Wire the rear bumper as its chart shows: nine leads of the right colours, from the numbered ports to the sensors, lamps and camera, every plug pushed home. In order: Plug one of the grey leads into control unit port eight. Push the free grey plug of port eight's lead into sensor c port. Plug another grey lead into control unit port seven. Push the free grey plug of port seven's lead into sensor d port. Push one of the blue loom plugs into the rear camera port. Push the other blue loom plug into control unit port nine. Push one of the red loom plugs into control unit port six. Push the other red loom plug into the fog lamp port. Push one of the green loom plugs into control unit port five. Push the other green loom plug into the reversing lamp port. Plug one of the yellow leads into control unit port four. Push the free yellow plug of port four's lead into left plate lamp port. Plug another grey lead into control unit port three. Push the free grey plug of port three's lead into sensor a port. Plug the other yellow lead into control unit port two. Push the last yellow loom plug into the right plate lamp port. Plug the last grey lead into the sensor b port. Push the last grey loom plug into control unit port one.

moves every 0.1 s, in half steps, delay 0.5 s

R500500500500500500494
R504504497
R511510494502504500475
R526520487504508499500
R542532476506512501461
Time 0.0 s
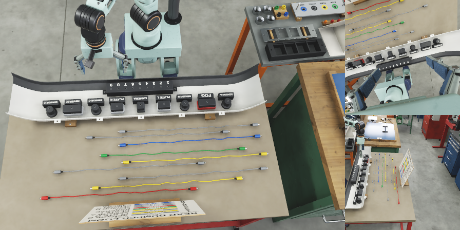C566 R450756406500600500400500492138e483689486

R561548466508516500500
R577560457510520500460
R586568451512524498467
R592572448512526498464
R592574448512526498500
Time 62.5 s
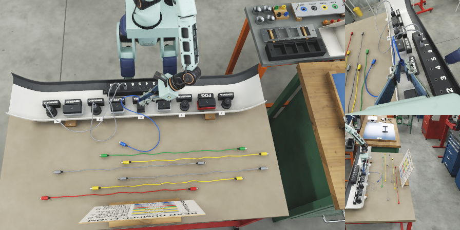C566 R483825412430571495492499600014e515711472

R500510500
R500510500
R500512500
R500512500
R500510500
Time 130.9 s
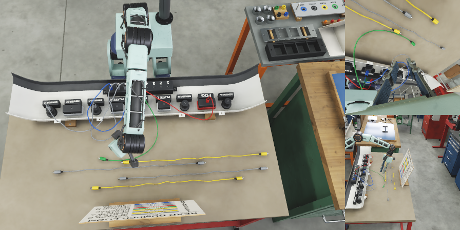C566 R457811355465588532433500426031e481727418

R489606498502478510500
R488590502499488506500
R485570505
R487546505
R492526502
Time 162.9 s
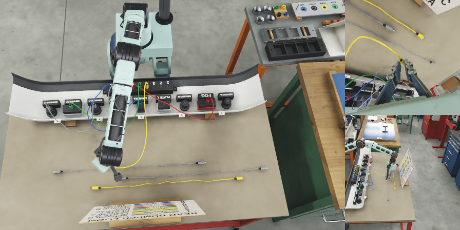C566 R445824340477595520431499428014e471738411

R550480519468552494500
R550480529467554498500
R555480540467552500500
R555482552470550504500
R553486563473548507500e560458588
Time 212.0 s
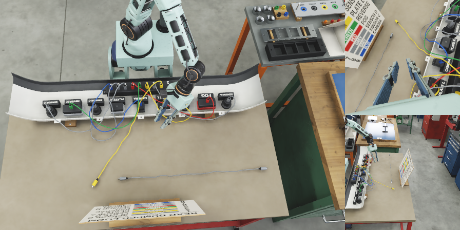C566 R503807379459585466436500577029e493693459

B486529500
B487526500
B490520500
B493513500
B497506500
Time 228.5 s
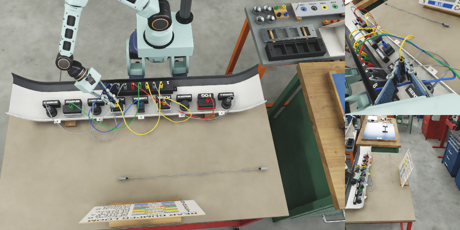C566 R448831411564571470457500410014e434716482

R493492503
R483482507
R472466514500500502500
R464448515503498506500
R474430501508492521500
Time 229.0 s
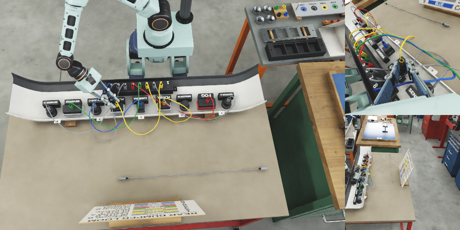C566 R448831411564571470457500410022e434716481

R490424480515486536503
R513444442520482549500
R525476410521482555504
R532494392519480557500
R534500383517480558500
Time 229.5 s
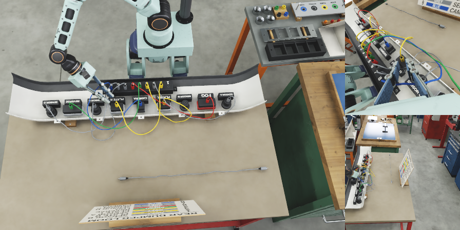C566 R442821414561574471458500409022e438712483

R536504383513480559500
R540506378510480561504
R541512378508482560500
R544520379505482558500e562554388
R546532379504482554500
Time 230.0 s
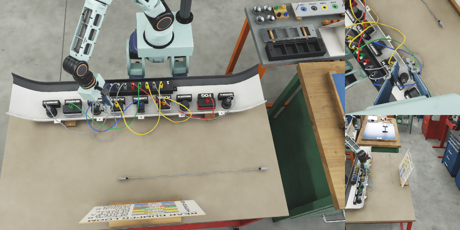C566 R446811394522597495474500403026e460700469

R548540381501484549500
R548550391500486541500
R548560399501488535500
R542572410499488537500
R531580429497486537500
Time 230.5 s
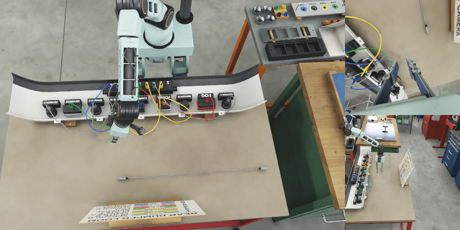C566 R458815357463593503493500400030e480713434

R509580462497490525500
R486574489498494513500
R478556500
R486536503
R493516503
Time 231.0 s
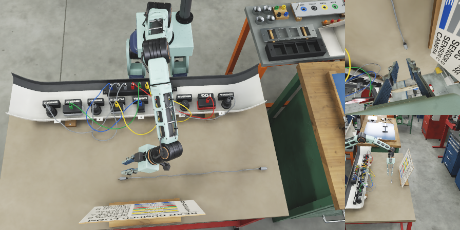C566 R469829333436577498503500400030e497736414

R496506503
hold
hold
R500500500
hold
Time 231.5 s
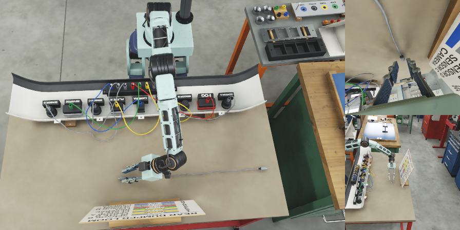C566 R467843329429570495507499400030e503751408

hold
R500502498500498500497
R499506496502498500492
R497512494502496500500
R495516495
R493514497
R496510499
hold
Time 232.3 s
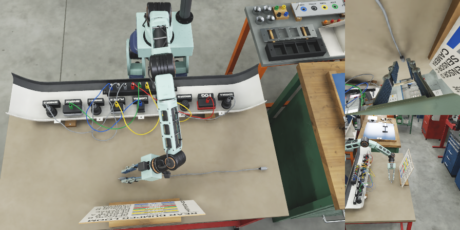C566 R467843329429571494508500400026e503751408

R500502500
R500500500500500500478
hold
hold
hold
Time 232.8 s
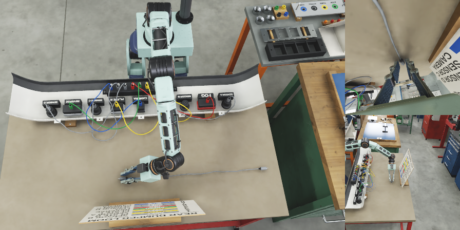C566 R466847328430571494509500400022e502753407

hold
hold
hold
hold
R504490501
R508478500
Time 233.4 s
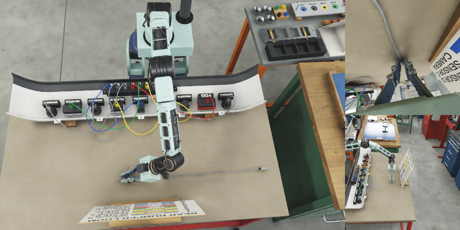C566 R466847328430571494509500400014e502753407

R516456501
R521436502499500496500
R524410506501500484500
R525396515504500469500e452416536
R545404542505502454500
R564424569506502446500
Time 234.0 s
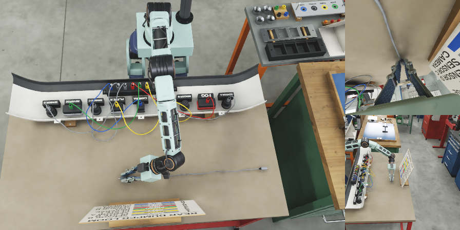C566 R467844328430571493509500400014e503752408

R580438584505500444500
R583446592505502444500
R580456597508502446500
R579464603508500447500
R576470609506500448500
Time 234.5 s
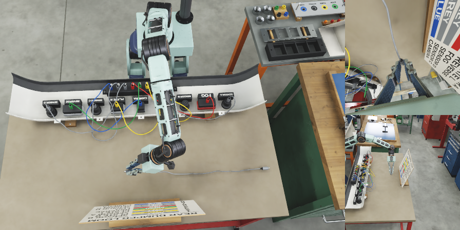C566 R475822333446584494510499400014e495732417

R573476612507502450500
R567484613507502452500
R563490616507500452500
R560494619505500454500
R560498621505500454500
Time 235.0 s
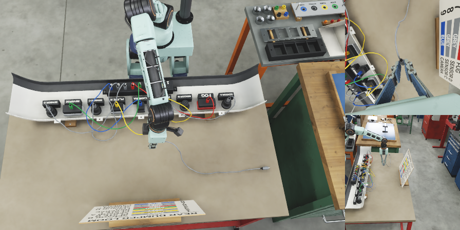C566 R496808358492600498509499400014e482708439

R560500621505500454500
R555508616505500454500
R541540586506500456500
R524570550505500462500
R510580522504500477500
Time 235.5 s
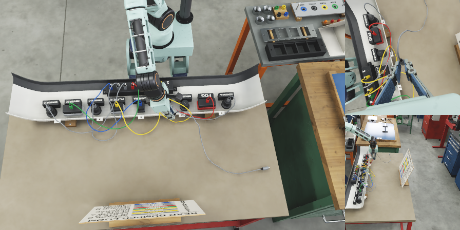C566 R514804390535594502508499400014e476696464

R503572507
R503552504
R500530500498500502500
R498514500
R500506500500500500500
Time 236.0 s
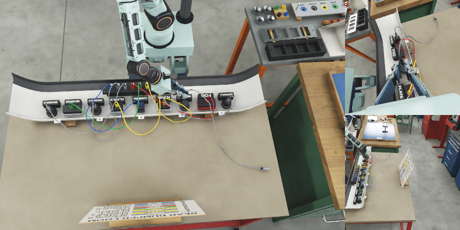C566 R527813415568573505507500400014e466698470

hold
hold
hold
hold
hold
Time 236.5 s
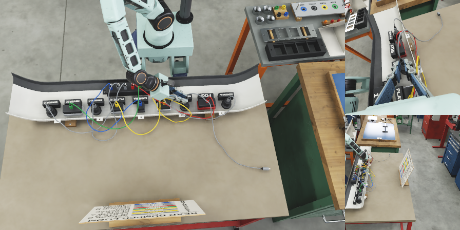C566 R527825416570571505507499400014e455707461

R498502500
R496506501
R496510501
R498510500
R500510500
R500512500
R500512500
R500510500
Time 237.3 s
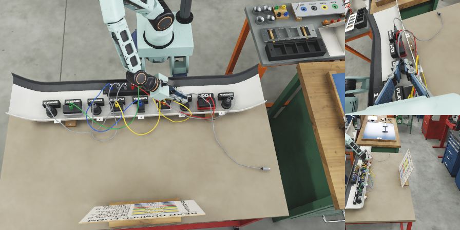C566 R527826416571571505507499400014e453707460

R500510500
R500512500
R500514500
R500516500
R500518500
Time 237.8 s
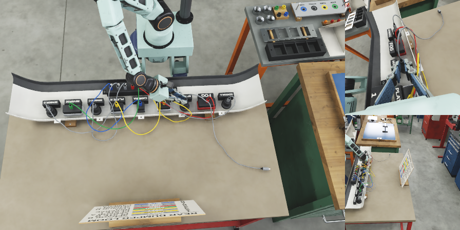C566 R527829416571570505507500400014e452709459

R500516500
hold
hold
hold
R502514500
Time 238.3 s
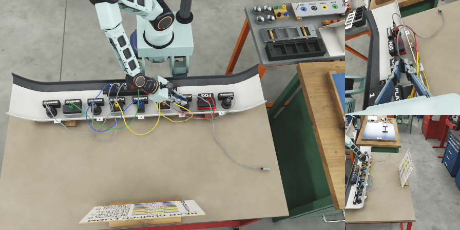C566 R527831416571570505507499400014e450712457

R502518500
hold
hold
hold
hold
R502508500
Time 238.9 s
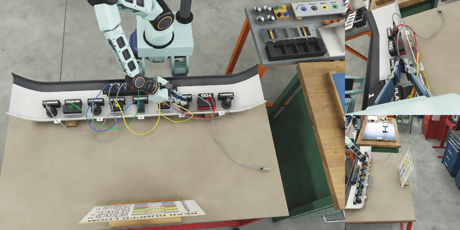C566 R527831416572569505507499400014e449712457

R502498500
hold
R500498500500500502510
R500498500500500500508
hold
hold
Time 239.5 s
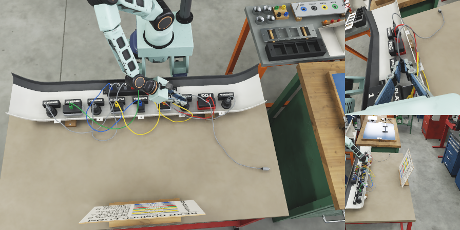C566 R527831416572570505507499400014e449712457

hold
hold
R492492500
R484482499
R470466494500502502500
R464452481501508504503
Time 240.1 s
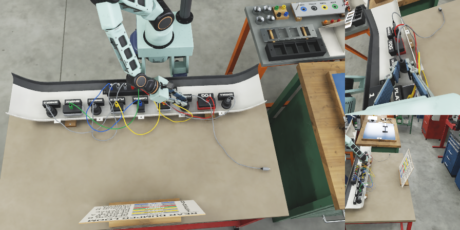C566 R527831416570571505508499400022e451711457

R486446450501522514500
R512444416501536528506
R532448400505546534500
R539450399506550533500
R540460415510552529500
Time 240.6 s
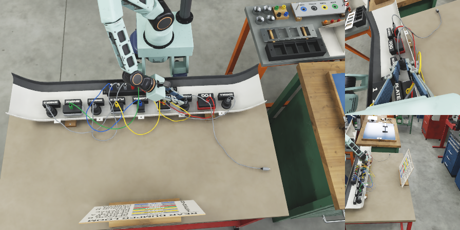C566 R522825415570572504506500400022e453707461

R544472434511552524500
R549480446510554522500
R550486456512554520503
R552490463514556518500
R555494469515560515500
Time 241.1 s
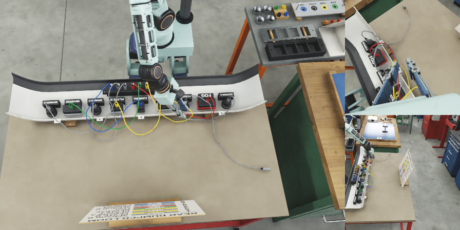C566 R528810390543589484464501407028e483693468

R558498472517562513500
R561500476518562511500
R562504482518562509500
R559504487517562505500
R559504487519562502500
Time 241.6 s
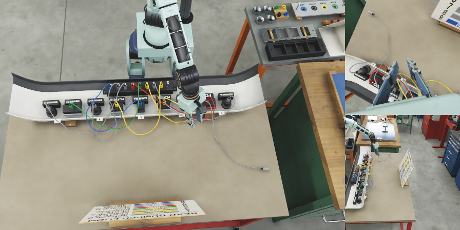C566 R540806379518597481427500432031e496694462

R560506484520560500500
R562508484520560498500e540554443
R560510484520560496500e534556446
R562512482519560494500e535558448
R563516478521560492500
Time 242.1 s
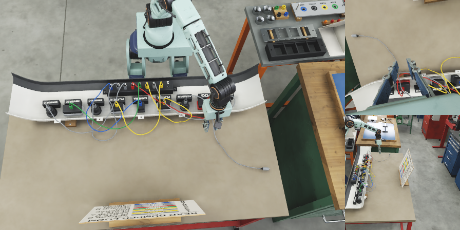C566 R556806373501600493401500484031e510702447

R563518476520560488500
R564522471519558484500
R565526469519558480500
R565532465518558478500
R563538459515556475500
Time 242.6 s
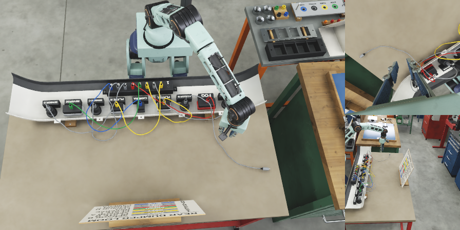C566 R573808368504599512408499540031e522717432

R564544453515554473500
R565550449512556469500
R565552447508556466500
R563554447505554464500
R563560447502550467500
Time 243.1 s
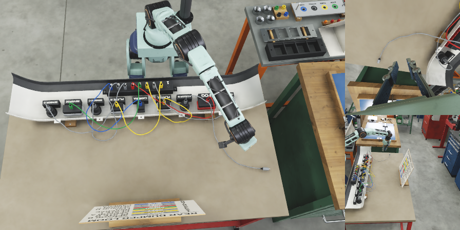C566 R593816359533592521447499585031e526737419

R553562459499538476500
R539564478497522486500
R524556489497510493500
R516538497
R506518499
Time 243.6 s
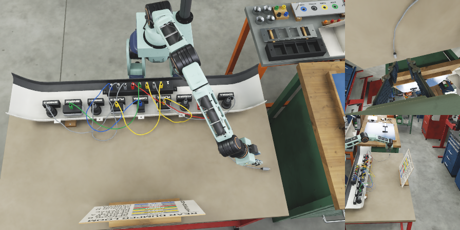C566 R611831345565576505494499600031e523749412

hold
R500502500
hold
R500500500
hold
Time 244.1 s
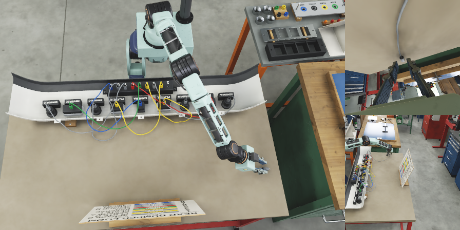C566 R617843342571571497504500600031e524757410

hold
R500500500500500500496
R502502502
R506504501500500500493
R511512502
R510516500500498500500
R506516501
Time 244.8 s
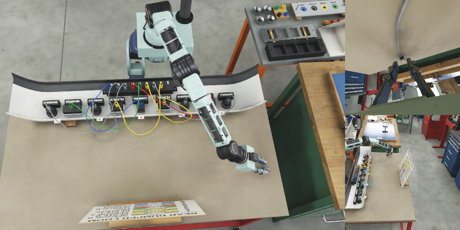C566 R617843342571571497504500600031e524757410

R504510499
hold
hold
R500500500500500500478
hold
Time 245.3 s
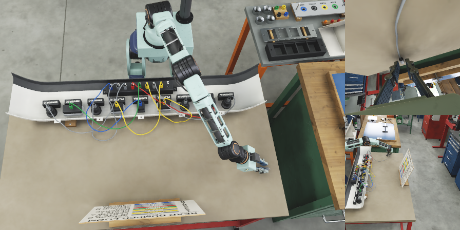C566 R619845342571571498503500600022e526759410

hold
hold
hold
hold
hold
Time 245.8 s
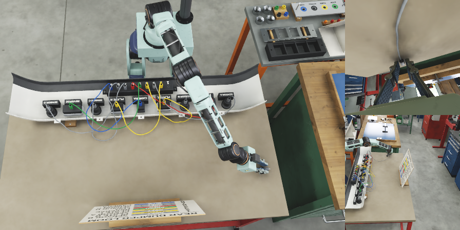C566 R620847342571571498503500600016e526761410

hold
R496490501
R492478502
R486458501
R480442500501500504500
R471430508502498520500
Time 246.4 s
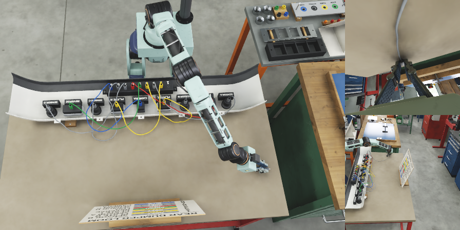C566 R620847342571571498503500600014e526761410

R461428520501496536500
R441438540500496543500
R414450560501498545500
R400460570502498542500
R400464572502496540500
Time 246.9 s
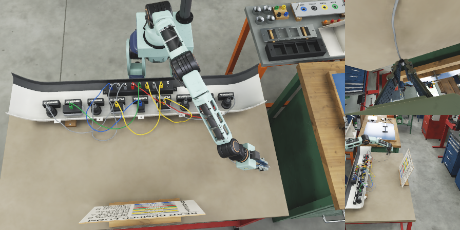C566 R615834343566575498503500600014e525749413

R400468574502496540500
R401468576502496540500
R400470583502496540500e497438568
R404476584502498540500e495448566
R406482583502498540500e498454565
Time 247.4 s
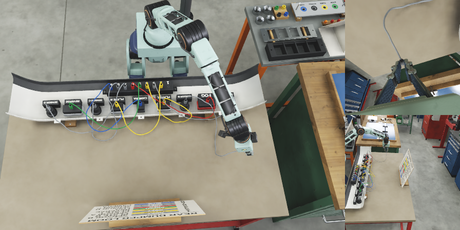C566 R595822356537593499501501600014e528728425

R407484587502498540500
R408486591500496541500
R410490595500496541500
R413492598500498541500
R415496596500498541500
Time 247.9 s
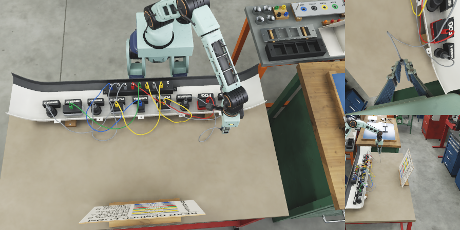C566 R568814378503600499498501600014e527709445

R415498598500498541500
R417498598499498539500
R417498598499498539500
R417502598499498539500
R427514587501498535500
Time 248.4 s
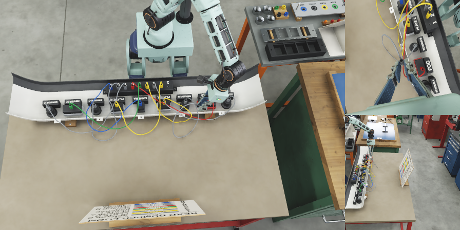C566 R541811406464593497495501600014e524697466

R441530573499500529500
R464548544501500518500
R485558517
R498548502
R500530500
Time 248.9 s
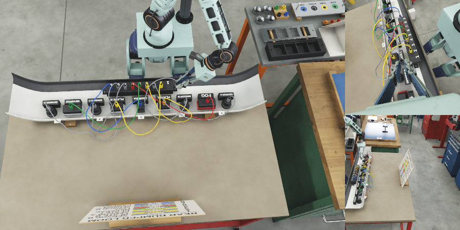C566 R521812429438578495493501600014e522694475

R500514502
hold
hold
hold
hold
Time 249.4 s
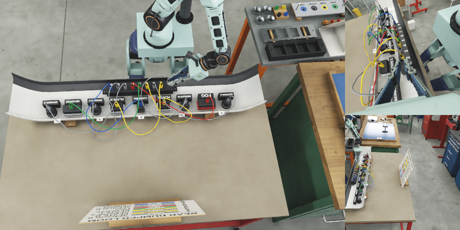C566 R515823437429570495493500600014e532698471

R500502500
R500504500
R500508500
R500510500
R500510500
R500510500
R500510500
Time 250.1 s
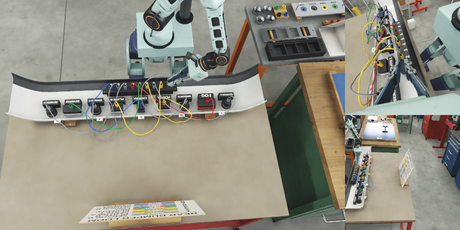C566 R515825437430571495493500600014e533699470

R500510500
R500510500
R500512500
R500514500
R500516500
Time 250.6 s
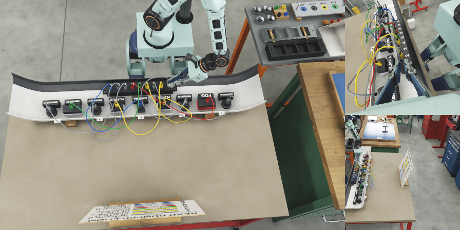C566 R515827437430571495493500600014e535700469

R500518500500500498500
R500522500
R500522500
hold
hold
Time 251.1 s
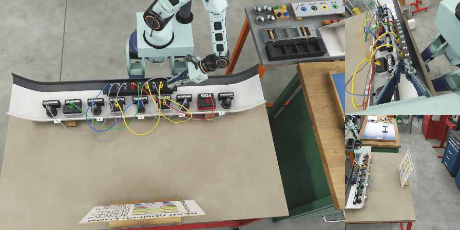C566 R515829437429570495492500600013e538702468

hold
R500508500
R500502500
R500500500
R500500500500500498510
R500500500500500498508
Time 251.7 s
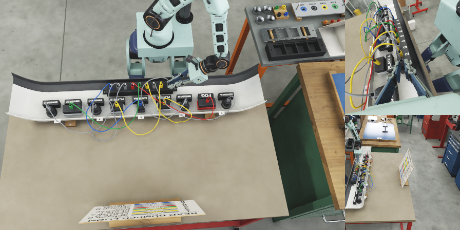C566 R515830437428569494492500600014e540703467

hold
hold
hold
hold
R506494501
